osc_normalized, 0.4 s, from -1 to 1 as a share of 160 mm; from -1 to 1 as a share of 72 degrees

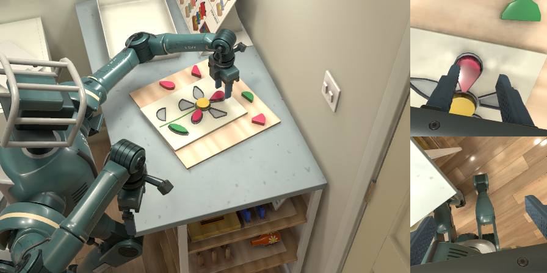R 311 -164 1113, 0 0 -100, 0 -100 0, 110. L 468 449 925, 1 0 -100, 63 -77 0, 46. Base. Camera 564 -924 2321, -7 64 -77, 99 11 0

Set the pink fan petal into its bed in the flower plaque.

[0.000, 0.000, 0.000, 0.000, 0.000, 0.000, -1.00, 0.527, -0.283, 0.035, -0.003, 0.003, -0.232, -0.22, 0.000, 0.000, 0.000]
